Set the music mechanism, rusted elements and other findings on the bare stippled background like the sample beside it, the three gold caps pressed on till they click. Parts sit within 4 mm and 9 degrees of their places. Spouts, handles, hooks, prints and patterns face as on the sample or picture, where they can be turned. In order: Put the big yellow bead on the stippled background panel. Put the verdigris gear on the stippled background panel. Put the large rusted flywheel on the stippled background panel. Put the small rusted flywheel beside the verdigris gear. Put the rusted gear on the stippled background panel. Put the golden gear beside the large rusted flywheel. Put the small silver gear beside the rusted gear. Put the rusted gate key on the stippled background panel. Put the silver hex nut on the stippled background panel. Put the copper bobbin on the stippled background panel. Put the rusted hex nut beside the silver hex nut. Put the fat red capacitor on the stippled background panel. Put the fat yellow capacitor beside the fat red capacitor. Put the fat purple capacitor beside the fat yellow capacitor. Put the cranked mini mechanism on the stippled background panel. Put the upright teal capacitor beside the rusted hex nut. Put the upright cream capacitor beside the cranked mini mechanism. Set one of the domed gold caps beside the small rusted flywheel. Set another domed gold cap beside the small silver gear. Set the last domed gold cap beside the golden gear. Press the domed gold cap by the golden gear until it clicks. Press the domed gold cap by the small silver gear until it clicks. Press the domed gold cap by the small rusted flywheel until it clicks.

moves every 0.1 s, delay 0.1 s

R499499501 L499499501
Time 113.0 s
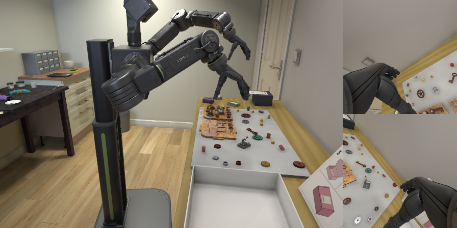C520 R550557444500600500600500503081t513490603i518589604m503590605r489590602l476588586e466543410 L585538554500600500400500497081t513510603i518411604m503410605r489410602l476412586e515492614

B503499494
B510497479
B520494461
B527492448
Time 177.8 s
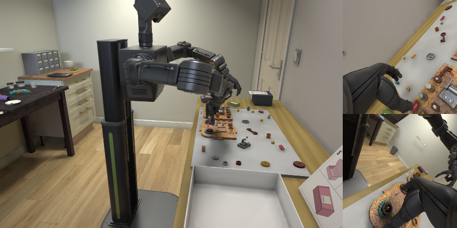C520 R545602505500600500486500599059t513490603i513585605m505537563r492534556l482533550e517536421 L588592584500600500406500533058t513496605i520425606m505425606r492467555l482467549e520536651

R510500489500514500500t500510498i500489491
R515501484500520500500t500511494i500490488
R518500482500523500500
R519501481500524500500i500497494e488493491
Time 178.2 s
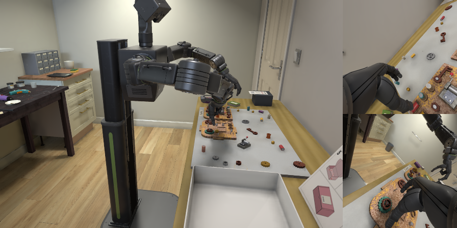C520 R548602502499600500499500600042t512500602i513573597m505537562r492534556l482533550e514535419 L588592584500600500406500533058t513496605i520425606m505425606r492467555l482467549e520536651

R520501481500524499500e489492492
R520501480500524499500t499496490e491492495
R521501479500523499500t499500489
R521500479500523500500t500502493
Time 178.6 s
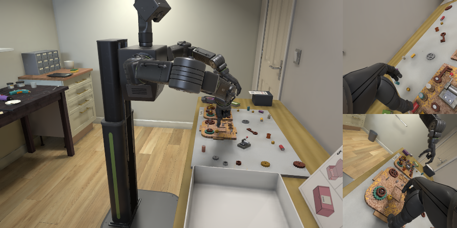C520 R556603495499600500531500595035t513505598i513569591m505537562r492534556l482533550e510533416 L588592584500600500406500533058t513496605i520425606m505425606r492467555l482467549e520536651

R522501478500523500500t500503496
R522501478500524500500t500502501i500497499r500500499
R523502478500524499500t500501499i499500500r500499500
R523501478500524499500t499501498r500499500
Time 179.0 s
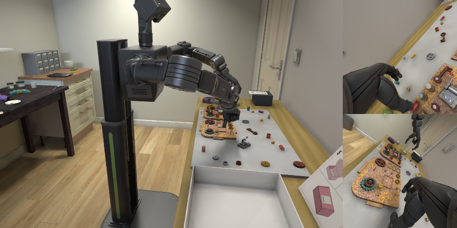C520 R564603487499600501555500583032t513508594i513568591m505537562r492534555l482533550e507532414 L588592584500600500406500533058t513496605i520425606m505425606r492467555l482467549e520536651

R523501478500524499500i500501500
R523501477499524500500t500501498e501498501
R523502478499524500500r500501500
R524501477500524500500
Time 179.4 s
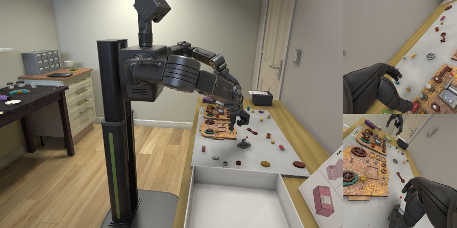C520 R572604480499600501577500564031t513509591i513569591m505537562r492533555l482533550e507531414 L588592584500600500406500533058t513496605i520425606m505425606r492467555l482467549e520536651

R524501478500523499500
R523502477500524499500
R523503477499523500500
R523502477500524500500
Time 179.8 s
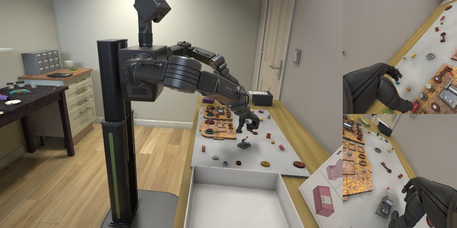C520 R580605472500600501591500541030t513510591i513569591m505537562r492534555l482533550e508533415 L588592584500600500406500533058t513496605i520425606m505425606r492467555l482467549e520536651

R523502478500524500500
R522503478500524499500
R523502478499524499500e513502509
R523503478499524499500
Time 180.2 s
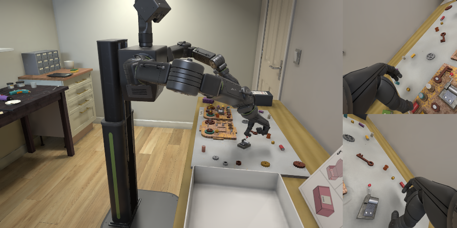C520 R588606464500600501599500514030t513510591i513569591m505537562r492534555l482533550e511535416 L588592584500600500406500533058t513496605i520425606m505425606r492467555l482467549e520536651

R523502478499525499500
R521503479500525500500
R521503480500525500500
R520504480500524500500
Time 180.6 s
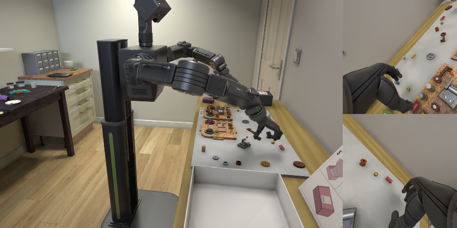C520 R596607457500600501599500484030t513510591i513569591m505537562r492534555l482533550e515536419 L588592584500600500406500533058t513496605i520425606m505425606r492467555l482467549e520536651

R520504481499524499500
R519504482499525499500e517504516
R518504483499525499500e520505519
R517504483500525500500e520505520
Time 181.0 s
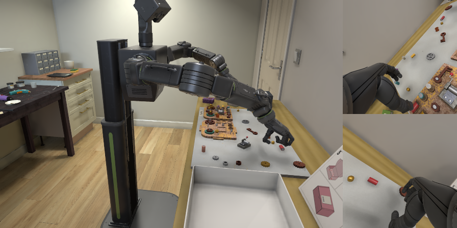C520 R603609450500600501590500456030t513510591i513569591m505537562r492534555l482533550e521538424 L588592584500600500406500533058t513496605i520425606m505425606r492467555l482467549e520536651

R516505484500524500500e519508520
R516505485500524500500e519507522
R514505486499524499500
R513505487499525499500
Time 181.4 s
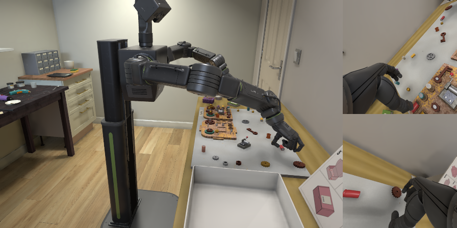C520 R609611445500600501574501432030t513510591i513569591m505537562r492534555l482533550e527540431 L588592584500600500406500533058t513496605i520425606m505425606r492467555l482467549e520536651

R512506488499525500500
R511506489500525500500
R509506490500524500500
R508506491500524499500
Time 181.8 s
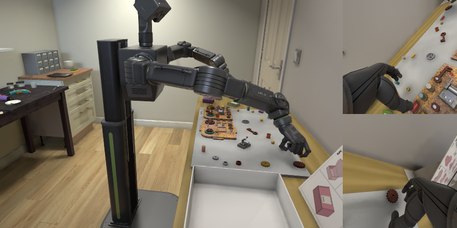C520 R614613440500600501551501414030t513510591i513569591m505537562r492534555l482533550e533544440 L588592584500600500406500533058t513496605i520425606m505425606r492467555l482467549e520536651

R506506493499523499500
R503505495499516500500
R501502498499509500500
R499500499
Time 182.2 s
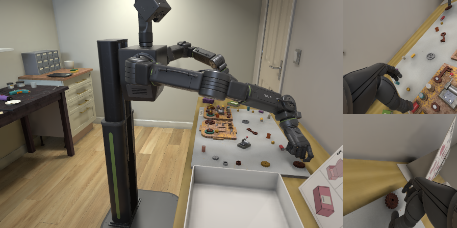C520 R616615438500600500529500404030t513510591i513569591m505537562r492534555l482533550e537549448 L588592584500600500406500533058t513496605i520425606m505425606r492467555l482467549e520536651

hold
hold
hold
R501503499
R503507497
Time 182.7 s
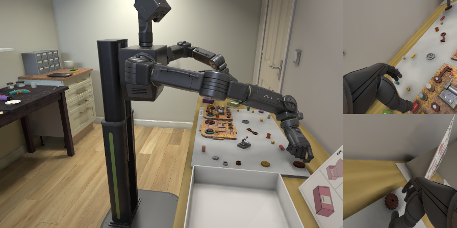C520 R616615438500600500527500404030t513510591i513569591m505537562r492534555l482533550e537549448 L588592584500600500406500533058t513496605i520425606m505425606r492467555l482467549e520536651

R503512497
R502514497
R500513499
R499510499
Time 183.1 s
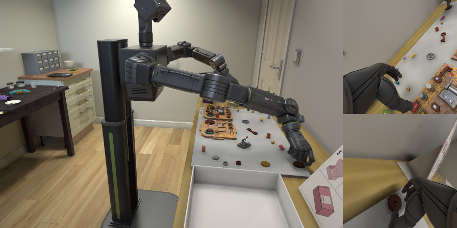C520 R617619437500600500527500404030t513510591i513569591m505537562r492534555l482533550e538552451 L588592584500600500406500533058t513496605i520425606m505425606r492467555l482467549e520536651

R498508500
R498506500
hold
hold
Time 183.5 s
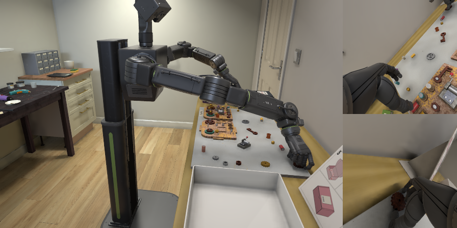C520 R618622437500600500527500404030t513510591i513569591m505537562r492534555l482533550e538554453 L588592584500600500406500533058t513496605i520425606m505425606r492467555l482467549e520536651

Rt500499500
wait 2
Rt501505500i501495501
hold
Ri500495500
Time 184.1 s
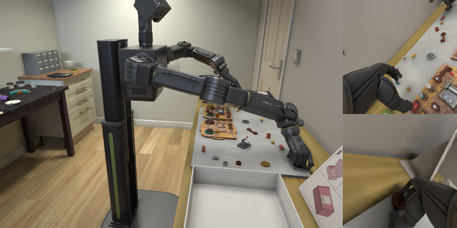C520 R618622437500600500527500404026t513513591i514566592m505537562r492534555l482533550e538554453 L588592584500600500406500533058t513496605i520425606m505425606r492467555l482467549e520536651

Rt500504500i500495500
Ri500495500
Ri500495500
Rt500498500i500499500
Rt500501499i500496499m500500499r500500499l500500499
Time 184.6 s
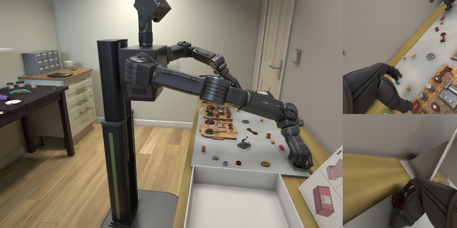C520 R618622437500600500527500404022t513515591i514563591m505537562r492534555l482533550e538554453 L588592584500600500406500533058t513496605i520425606m505425606r492467555l482467549e520536651

Rt500505499i501494498m500500497r500500497l501500498
Rt500507499i501493498
R498497500t501507499i501492498m500500497l501500498
R498492499500499500500t501508498m500500497r500500498l501500498
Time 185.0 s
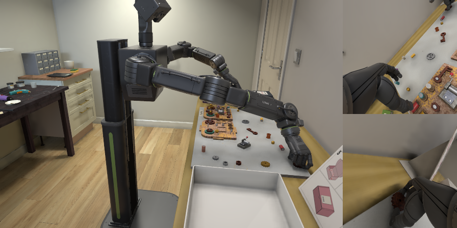C520 R618622437500600500527500404020t513516590i514561591m505537560r492534553l483533548e538554453 L588592584500600500406500533058t513496605i520425606m505425606r492467555l482467549e520536651

R496485502500497500500r500500498
R491479509500494500500i501492498m500500497r500500498l500500498e494479479
R482476518500491500500r500500498l500500498e491472471
R473477528501490500500e490465471
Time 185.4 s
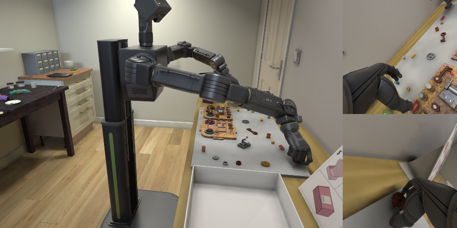C520 R616617440500600499533499406020t514516590i514561591m505537556r492534550l483533545e536548446 L588592584500600500406500533058t513496605i520425606m505425606r492467555l482467549e520536651

R466479536501490500500m500500498r500500498l500501498e490461478
R460483542501491500500e491460485
R457485546500492501500e493462493
R455488547500492501500m500501499r500501499l500501499e496466500
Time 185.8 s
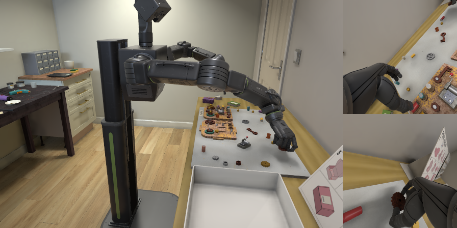C520 R604610454501600500543499410020t514517590i514561592m505537554r492534549l482534544e533535440 L588592584500600500406500533058t513496605i520425606m505425606r492467555l482467549e520536651

R455490548500493501500e499466508
R456492548501493501500e501469513
R456493548501493501500e503468520
R456494549501493501500r499501499l500501500e505469527
